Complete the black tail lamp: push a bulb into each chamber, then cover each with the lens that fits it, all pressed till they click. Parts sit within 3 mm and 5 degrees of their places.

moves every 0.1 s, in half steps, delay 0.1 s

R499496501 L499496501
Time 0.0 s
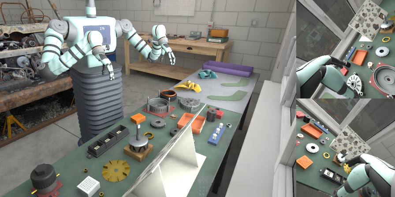C526 R448579479500600500563500423081t513490603i518589604m503590605e372573480 L531575539500600500437500577081t513510603i518411604m503410605e509583609

R485494498
R465492494
R440490486
R419486481e424496498
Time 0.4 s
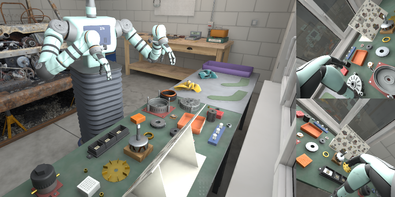C526 R441578477500600500563500423081t513490603i518589604m503590605e365573478 L531575539500600500437500577081t513510603i518411604m503410605e509583609

R408484477e412496503
R402482477e407494510
R402482477e404494518
R404484476e406494527
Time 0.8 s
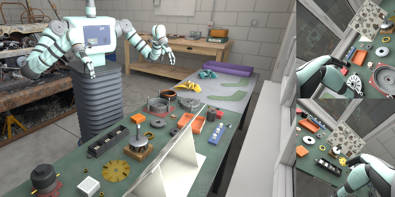C526 R423575473500600500563500423081t513490603i518589604m503590605e349572480 L530575539500600500437500577081t513510603i518411604m503410605e509583609

R408484477e414498533
R415484479e427500535
R429488483e444502533
R447490488
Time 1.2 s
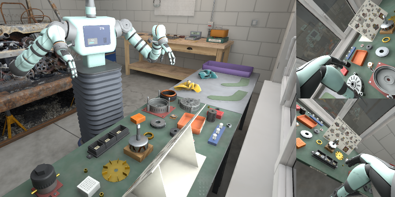C526 R404572468500600500564500423081t513490603i518589604m503590605e331572487 L530575539500600500437500577081t513510603i518411604m503410605e509583608

R468492494
R487496498
hold
hold
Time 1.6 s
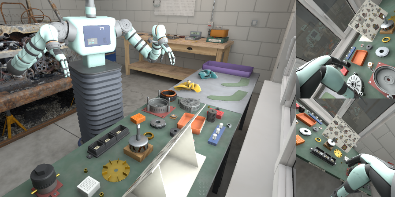C526 R398571466500600500563500423081t513490603i518589604m503590605e325572491 L530575539500600500437500577081t513510603i518411604m503410605e509583608

hold
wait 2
R498494504
hold
hold
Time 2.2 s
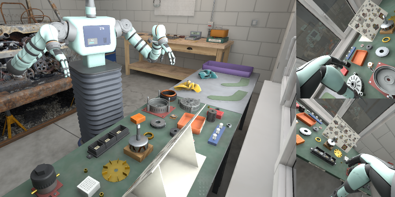C526 R398571466500600500563500423081t513490603i518589604m503590605e324571491 L530575539500600500437500577081t513510603i518411604m503410605e509583608

hold
B505499495
B516497484
B531493470
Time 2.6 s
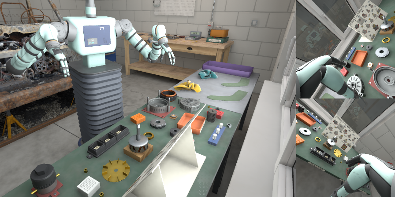C526 R397570466500600500562500422081t513490603i518589604m503590605e324571490 L530575537500600500438500578081t513510603i518411604m503410605e510583607

B543490457
B550488450
B552488448
B548488452
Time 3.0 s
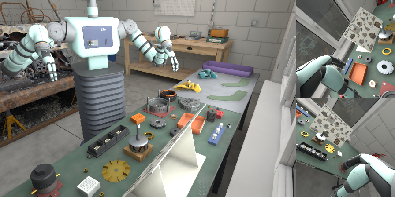C526 R390571449499600500552501414081t513490603i518589604m503590605e321571484 L532575501499600500448499586081t513510603i518411604m503410605e519583578

B539491461
B526494474
hold
L499494514
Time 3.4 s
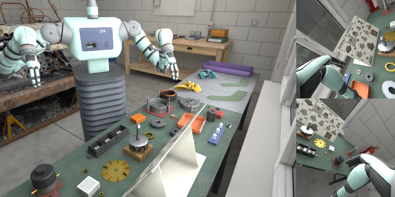C526 R382572436500600501542501409081t513490603i518589604m503590605e316571479 L528575474500600501458499591081t513510603i518411604m503410605e525583549

hold
hold
hold
hold
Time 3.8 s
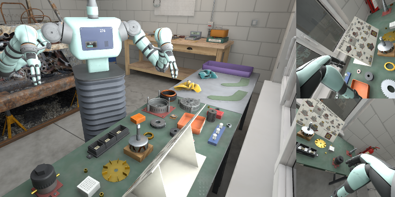C526 R382570439500600500543500410081t513490603i518589604m503590605e316571479 L528575477500600500457500590081t513510603i518411604m503410605e524583549

hold
hold
hold
hold
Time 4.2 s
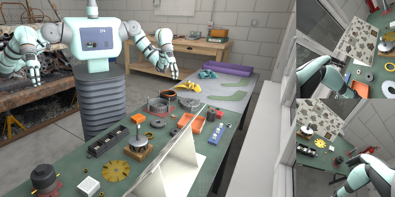C526 R382571437500600500543500410081t513490603i518589604m503590605e316571479 L528575475500600500457500590081t513510603i518411604m503410605e524583548

hold
R501506499e480478499 L500506500e519494510
R500518500e456456499 L500518500e541488522
R499528501e452456500 L501530501e551492527
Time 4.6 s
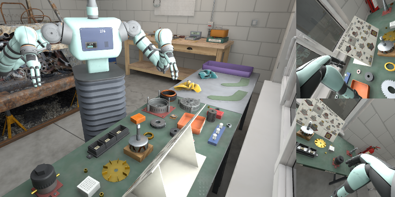C526 R382572437500600500542500409081t513490603i518589604m503590605e315569479 L528576476500600500457500590081t513510603i518411604m503410605e526583549

R500536503500500500500e460466500 L501538501e548498524
R500548503e467476502 L500548503e542504524
R500550500e474484501 L500550503501500501500e538508519
R499544501e477474501 L501546501e533510513
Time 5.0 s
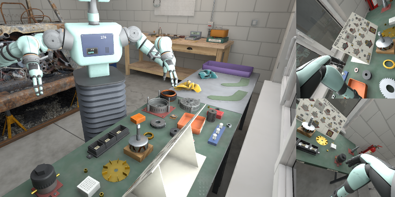C526 R382584437499600501542501409081t513490603i518589604m503590605e304561479 L528588476500600501457499590081t513510603i518411604m503410605e538583556

R493536501500502500500e476440506 L500536500e529510509
R490534501500504500500e481394512 L499534501e525512507
R496532501e497394508 L500534503e524512506
R508540503503496500500e514438495 L500536503e524512506
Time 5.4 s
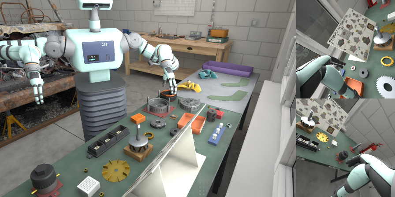C526 R381592437499600501541501409081t513490603i518589604m503590605e300548481 L528596475500600501457499590081t513510603i518411604m503410605e543585558

R511550501506496500500e516490485 L500536503e524512506
R507556496506498500500e514524482 L500538500e522512504
R503556495504500502500e511540482 L500536500e522510504
R502556496504500502500e508546482 L499532501e521508503
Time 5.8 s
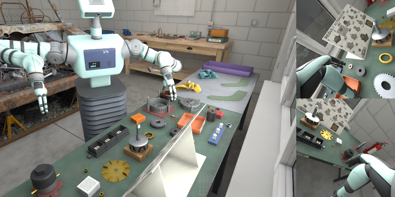C526 R383604436498600504543505410081t513490603i518589604m503590605e303543479 L528605475500600501457499590081t513510603i518411604m503410605e548587559

R502552496504500502500e508546482 L498530504e520506501
R500554497505500503500e510540481 L498532504e521504503
R502558496505500503500e511542479 L500534503e521500503
R502556496505500503500e510550481 L500530503e521492503
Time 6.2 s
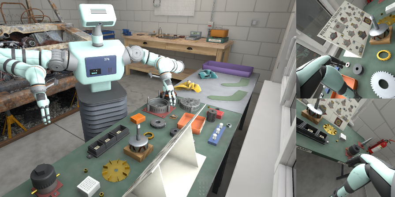C526 R383617435496600508543509410081t513490603i518589604m503590605e305553475 L528613476500600501457499590081t513510603i518411604m503410605e552588560

R500542497504500502500e502558487 L500518503e520486501
R500522500503500500500e502540493 L498506504497500500500e513478502
L498496504e505478503
Le500490500
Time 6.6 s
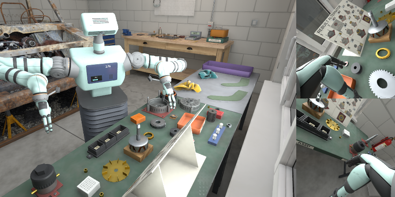C526 R384625434495599511542512410081t513490603i518589604m503590605e306565473 L528617476500600500457500590081t513510603i518411604m503410605e556585561

hold
hold
hold
hold
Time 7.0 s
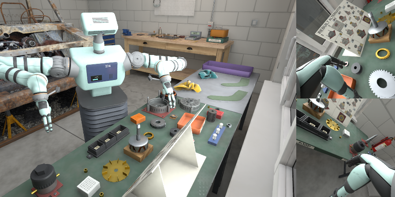C526 R384625435495599511542512410081t513490603i518589604m503590605e306564473 L528617476500600500457500590081t513510603i518411604m503410605e556583561

Li501500500
Lm501500500
Li502500500
Lm502500500
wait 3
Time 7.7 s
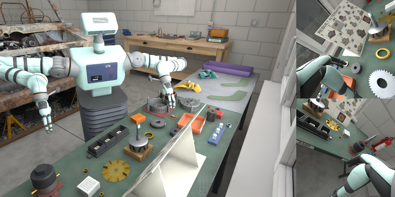C526 R384625434495599511542512410081t513490603i518589604m503590605e306564473 L528617476500600500457500590081t513510603i520411604m505410605e556583561

hold
L518502490500502500500t500496501i500508501m500505500
L538504477500506500500t500490501i500513501m500511500
L556506464500508500500t500489501i500514501m500512500
L569508455500508500500t500487500i500511500m500512500
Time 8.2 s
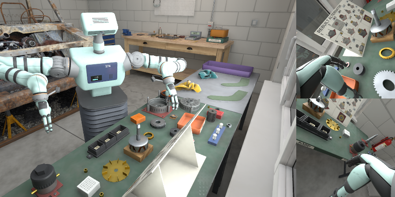C526 R384625434495599511542512410081t513490603i518589604m503590605e306564473 L536618471500600501461499592068t513502605i520423606m505420605e556586560

L578510450499510499500t500489500i500511500m500512500
L581512447499510499500t500489500i500511500m500512500
L581512447499510499500t500497500i500499500m500505500
L580510448499510499500t500487499i500505499m500505499
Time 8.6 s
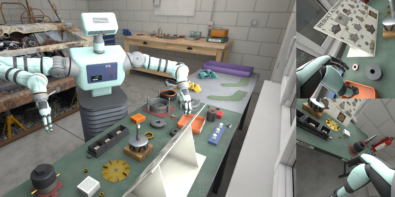C526 R384625434495599511542512410081t513490603i518589604m503590605e306564473 L551621461499600501467499594045t513491605i520434606m505432605e556591555

L581510450499512499500t500499500i500503500m500502500
L581510447499512499500t500496500m500505500
L581512447499510499500t500491499i500505500m500505500
L580516448499510499500t502473493i499512497m500513496
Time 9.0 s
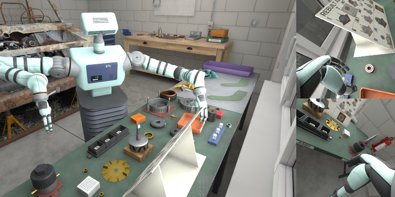C526 R384625434495599511542512410081t513490603i518589604m503590605e306564473 L569624449499600501475499597037t513486605i520437606m505436605e554595544

L572520452497510497500t500498500i500502500m500501500
L561522460497508497500t500507501i500496500m500497501
L541526474t499514503i501493501
L521526487500502497500
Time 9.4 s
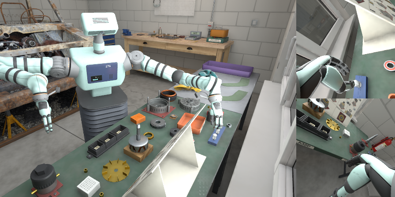C526 R384625434495599511542512410081t513490603i518589604m503590605e306564473 L584629439499600500482499598028t513479604i520439605m505439605e549596528

L507516496
L500502500499500499500
hold
hold
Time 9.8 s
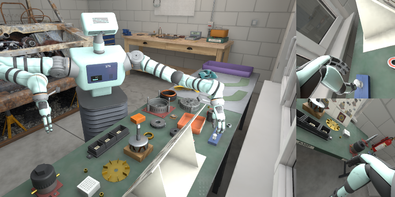C526 R384625434495599511542512410081t513490603i518589604m503590605e306564473 L586632438500600500482500598034t513484605i520437605m505437605e548596524

hold
hold
hold
L498494504
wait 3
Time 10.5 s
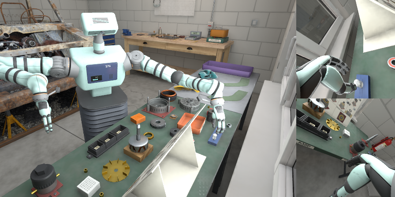C526 R384625434495599511542512410081t513490603i518589604m503590605e306564473 L586632438500600500482500598034t513484605i520437605m505437605e548596524

L501500507t500498500i500501500m500501500
L502506511t501489498i499504500m500505499
L501516510t500497500i500501500m500502500
L500526506t500493499i500503500m500503499
L500532503t501484495i499508498m500508497
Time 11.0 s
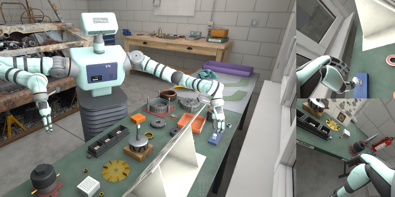C526 R384625434495599511542512410081t513490603i518589604m503590605e306564473 L586634439500600500482500598025t513478604i520440605m505440605e548597525

L499534501t500498500i500501500m500501500
L499528501t500506501
L498518504m500496502
Lt499509501
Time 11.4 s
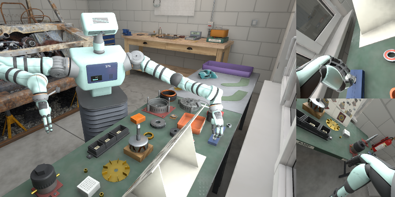C526 R384625434495599511542512410081t513490603i518589604m503590605e306564473 L586642439500600500482500598018t513473603i520442605m505443604e547600525

L499498501t500504500
Lt500501500
hold
L497496503499500499500
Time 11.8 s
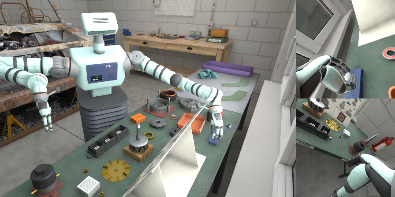C526 R384625434495599511542512410081t513490603i518589604m503590605e306564473 L586643439500600500482500598027t513481604i520441605m506441605e547601525

L497498503496500496500
L496498504496500493500
L496498504498500494500
hold
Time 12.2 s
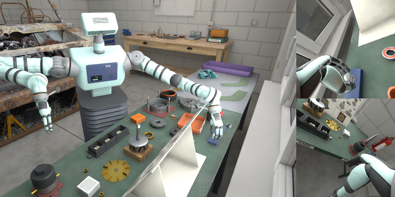C526 R384625434495599511542512410081t513490603i518589604m503590605e306564473 L586643439503600499482502598027t513481604i520441605m506441605e547602527

hold
Lt500498500i500502500m500503500
Lt500496500i500504500m500505500
hold
Lt500496500i500504500m500505500
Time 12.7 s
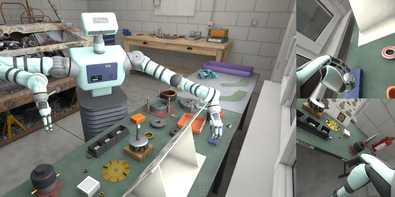C526 R384625434495599511542512410081t513490603i518589604m503590605e306564473 L586643439504600498482503598022t513478604i520443605m505444605e547602528

Lt500497500i500504500m500505500
Lt500497500i500504500m500505500
Lt500501500i500504500m500500499
Li500504500m500499499
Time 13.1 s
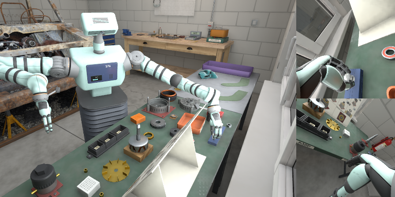C526 R384625434495599511542512410081t513490603i518589604m503590605e306564473 L586643439504600498482503598016t513476604i520448605m506448606e547602528

Li500505500
Lt500496500i500501500m500502500
Lt501488497i499503498m499505498
Lt501487497i499503498m499506498
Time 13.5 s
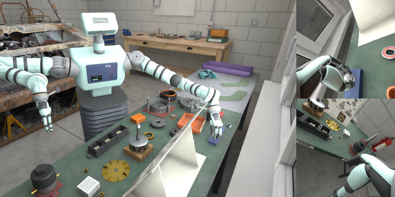C526 R384625434495599511542512410081t513490603i518589604m503590605e306564473 L586643439504600498482503598015t513477605i520450606m506448605e547602528

Li499505498
Lt501487496i499507498m500506498
Lt501485495i499508497m500507497
hold
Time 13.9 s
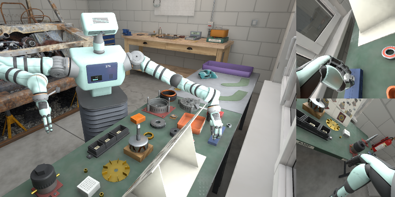C526 R384625434495599511542512410081t513490603i518589604m503590605e306564473 L586643439504600498482503598012t513474604i520450605m505448605e547602528

Lt501485495i498509497m500508497
L500492503
L500472503
L499448501
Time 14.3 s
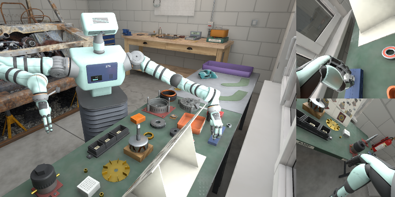C526 R384625434495599511542512410081t513490603i518589604m503590605e306564473 L586641439504600498482503598012t513474604i520450605m505449605e548602528

L497422503
L500404503
L499396501
L494392502
